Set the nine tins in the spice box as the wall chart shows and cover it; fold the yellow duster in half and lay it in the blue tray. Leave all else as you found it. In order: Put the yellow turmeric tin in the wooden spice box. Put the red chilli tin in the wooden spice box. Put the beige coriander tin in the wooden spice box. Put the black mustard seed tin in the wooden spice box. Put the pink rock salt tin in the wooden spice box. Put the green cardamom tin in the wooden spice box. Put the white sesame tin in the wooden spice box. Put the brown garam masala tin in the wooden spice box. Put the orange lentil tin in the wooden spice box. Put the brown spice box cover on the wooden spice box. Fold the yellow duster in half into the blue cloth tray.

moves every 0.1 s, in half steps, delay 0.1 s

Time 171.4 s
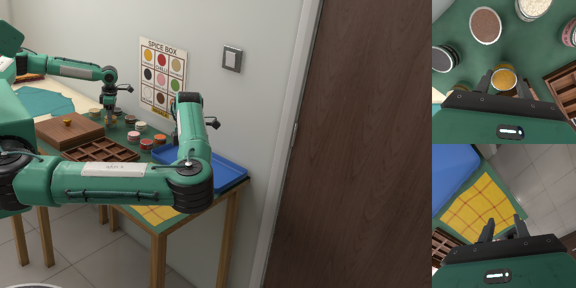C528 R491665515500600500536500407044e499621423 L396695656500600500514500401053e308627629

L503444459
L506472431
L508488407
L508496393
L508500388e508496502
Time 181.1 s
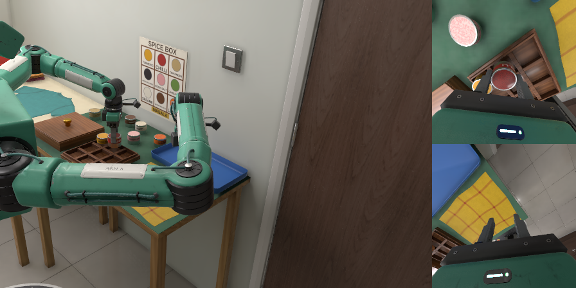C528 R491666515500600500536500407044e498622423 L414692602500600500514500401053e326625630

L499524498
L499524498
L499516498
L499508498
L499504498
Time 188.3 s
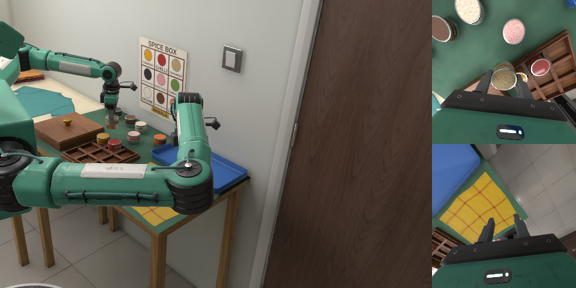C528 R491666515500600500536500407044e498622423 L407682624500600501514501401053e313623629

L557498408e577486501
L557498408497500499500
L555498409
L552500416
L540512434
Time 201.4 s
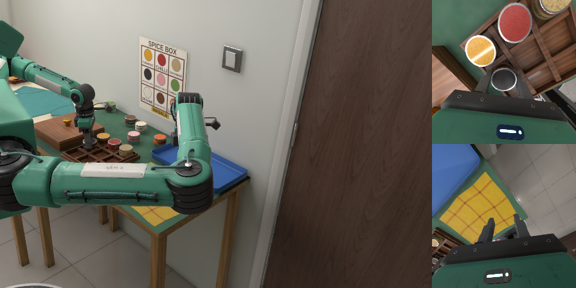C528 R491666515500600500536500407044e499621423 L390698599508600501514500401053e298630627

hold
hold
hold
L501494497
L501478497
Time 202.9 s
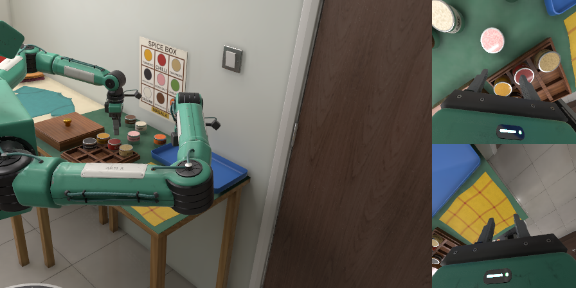C528 R491666515500600500536500407044e499622423 L416688618503600500514500401073e320624630

L566504549500500504500
L543516533
L522524517
L506518506
hold
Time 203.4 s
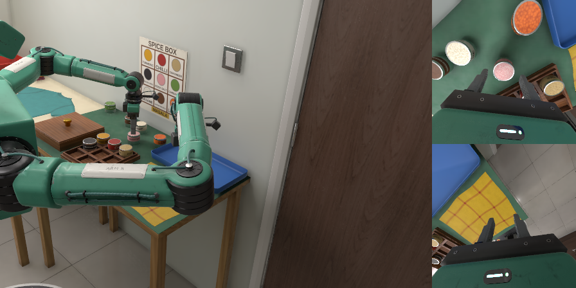C528 R491666515500600500536500407044e498622423 L429692628500600499514499401073e336625629

hold
hold
L499514498
L499532498
L499540498
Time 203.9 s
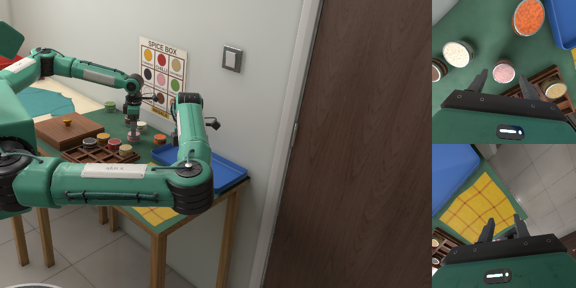C528 R491666515500600500536500407044e498622423 L429694628500600500514500401073e336626630

L499536498500500500460e509512499
L499518498500500500460
L499500498502500499460
hold
L497496499500500500500
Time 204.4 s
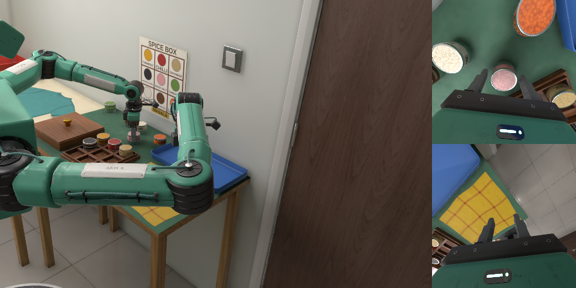C528 R491666515500600500536500407044e498621423 L429700628500600500514500401067e337628630

L497498499500500500460
L499498498500500500490
L499498498500500500490
L499498498500500500490
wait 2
L499476498
L499452498
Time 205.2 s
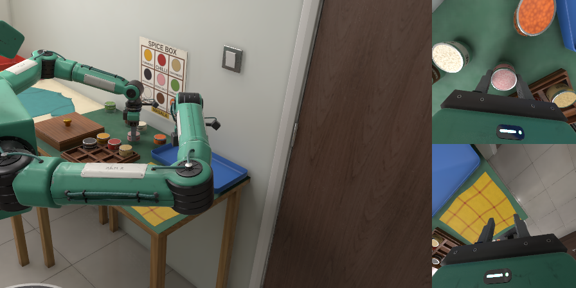C528 R491666515500600500536500407044e498621423 L429700628500600500514500401053e337628630

L498430497
L495422491e496466498
L483438475
L471460455
L456484433
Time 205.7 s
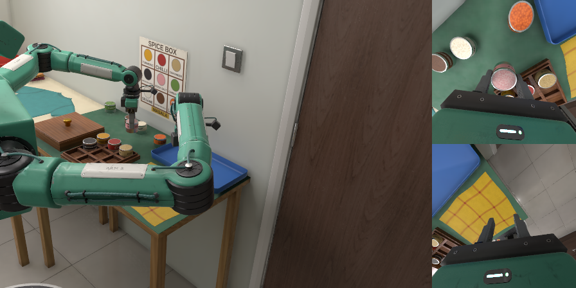C528 R491666515500600500536500407044e498622423 L426684624500600500514500401053e334622629

L446494416
L440498407
L441498405e472496500
L443498408e477494500
L445502414e481498500
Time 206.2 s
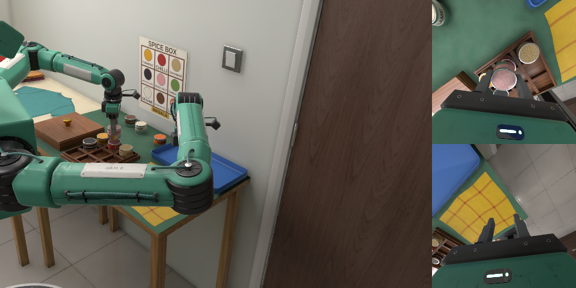C528 R491666515500600500536500407044e498621423 L412683601501600501514501401053e324621630

L455514431e493506500
L471528455e498508501
L486538476e505514501
L494538490
L498522497
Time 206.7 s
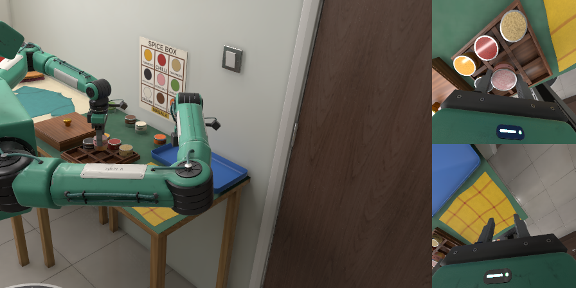C528 R491666515500600500536500407044e498622423 L404689588500600500514500401053e321622630

hold
hold
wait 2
L499502498
L498506497
L498512497
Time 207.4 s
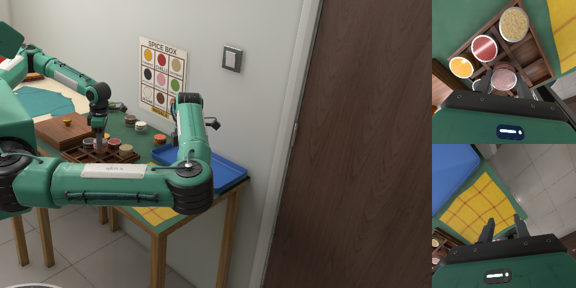C528 R491666515500600500536500407044e498622423 L404692588500600500514500401053e322624630

L498518497
L499522498
L499520498
L499514498
L499510498
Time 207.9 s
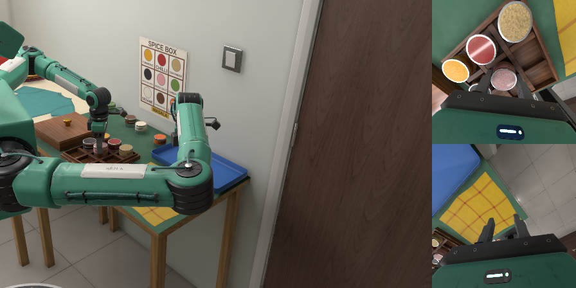C528 R491666515500600500536500407044e498622423 L404697588500600500514500401053e322626630

hold
hold
hold
L499498498500500500511
hold
hold
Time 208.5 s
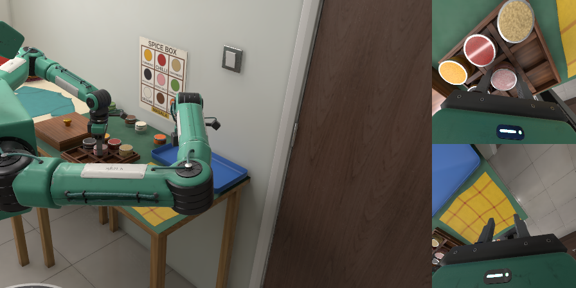C528 R491666515500600500536500407044e498622423 L404699588500600500514500401061e323627630

hold
L499488498
L497468499
L496454509500498500508
L495452524
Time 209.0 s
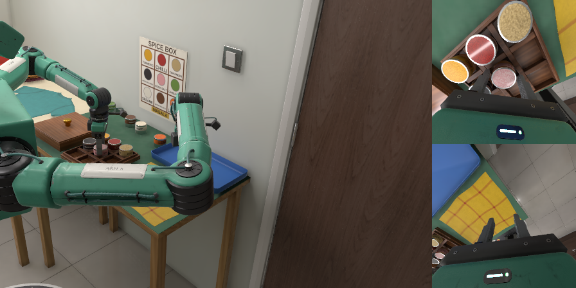C528 R491666515500600500536500407044e498622423 L404696588500600500514500401064e322626630

L491464547501496497500
L487482575501494495500e450494495
L483494594501492495500
L481498602502492496500
L481500605504492495500
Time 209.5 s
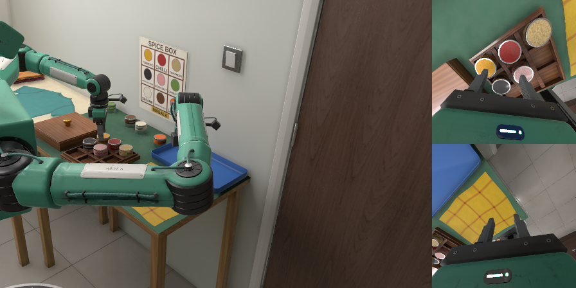C528 R491666515500600500536500407044e498622423 L401688604503600500519500402072e311624629

L482498603503490494500
L483498605503490494500
L482498606504490495500e478502494
L481496605504492495500e481498495
L482496603503492494500
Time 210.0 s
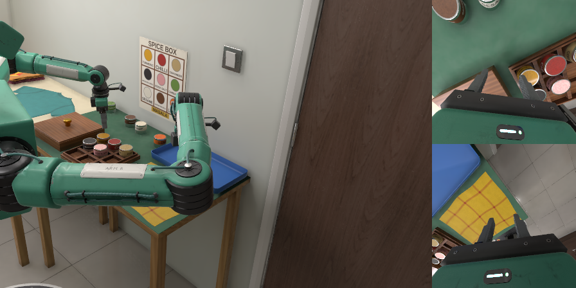C528 R491666515500600500536500407044e498622423 L396688633508600503527501404072e299627627

L482498603503490494500
L482498603504490495500
L484496602504492495500
L484496602503492494500
L482496603503490494500e519498505
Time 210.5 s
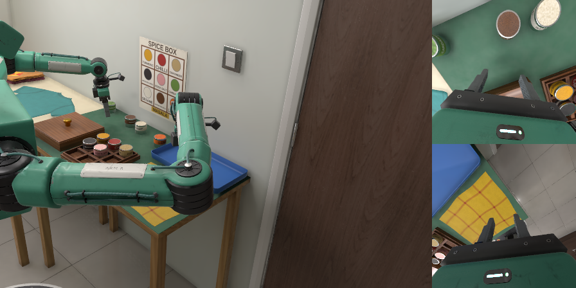C528 R491666515500600500536500407044e498622423 L391688662513599506535501406072e297628627

L482496603503490494500e527494507
L484496602504490495500
L484496602504490495500
L485498600503492494500
L486500594503492494500
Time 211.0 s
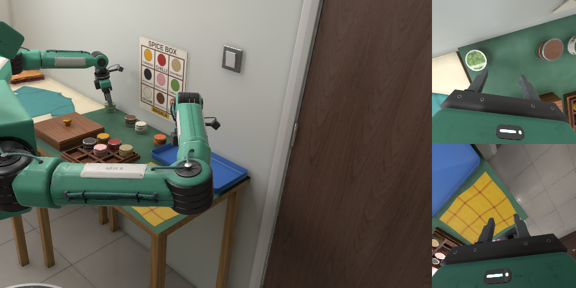C528 R491666515500600500536500407044e498622423 L386688690517598508543500410072e303628628

L490508569502494496500
L496520540
L499520517503498501500
L500510504
hold
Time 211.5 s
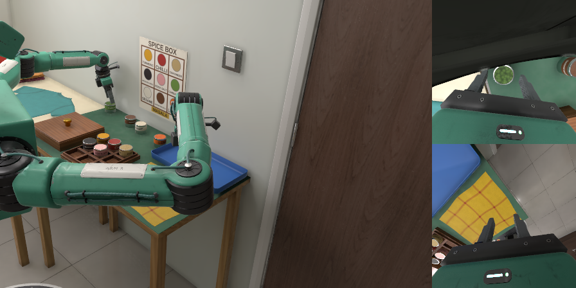C528 R491666515500600500536500407044e498622423 L384691707520598510547500412072e313631630

L500496496
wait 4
L500496496
hold
L500496496
hold
hold
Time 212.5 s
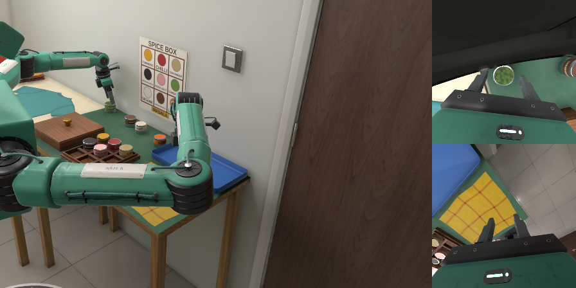C528 R491666515500600500536500407044e498622423 L384692707519598511547500412072e313631630

L500512496
L500528496
L498536497e508510502
L498532497500500500460e508506502
L498516497500500500460
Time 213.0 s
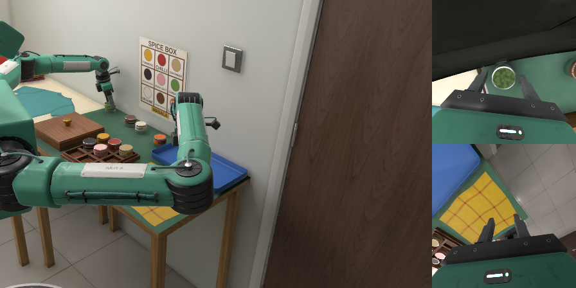C528 R491666515500600500536500407044e498622423 L384698707519598511547500412072e313632630

L500498496500500500460
L500492496502500499490
L498494497502500499490
L499496498500500500490
hold
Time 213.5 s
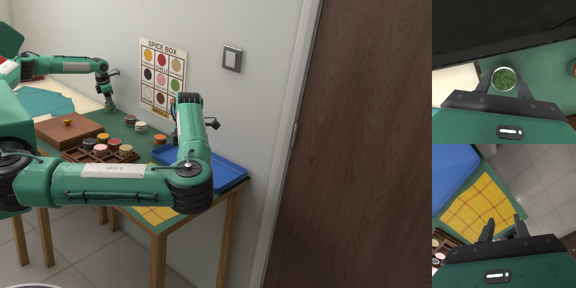C528 R491666515500600500536500407044e498622423 L383699707520597511548500412053e312633630

hold
hold
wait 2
L498474497
L500450496
L501428495
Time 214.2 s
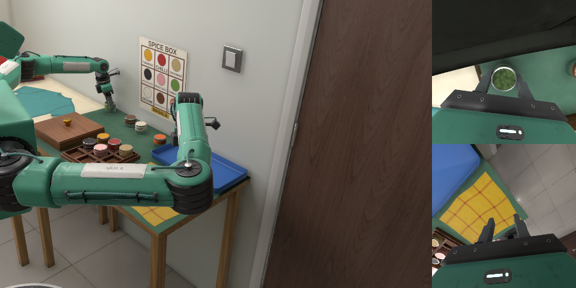C528 R491666515500600500536500407044e498622423 L383698707520597511547500412053e312632630

L505418488
L509436464500502500500
L515462440500506500500e471484494
L520482416500508500500e464490494
L526492399499508498500e464496494
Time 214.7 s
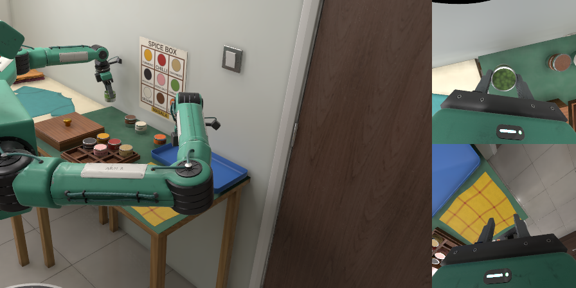C528 R491666515500600500536500407044e498622423 L385682700520597511546501411053e307627629

L528498390499508498500e465502493
L527498389498508501500e475500494
L528498390498508501500e484502496
L530498389499508498500e489500497
L529498388499510498500e495500499
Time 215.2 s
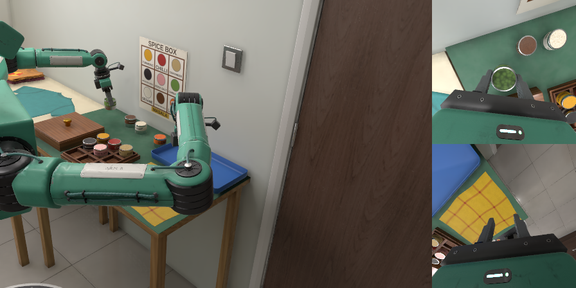C528 R491666515500600500536500407044e498622423 L393682672520597509539501408053e297627627

L527496389498510501500e503498501
L529498388498508501500e511496503
L530498389500508500500e516494504
L529498388500510500500
L529498388497510499500
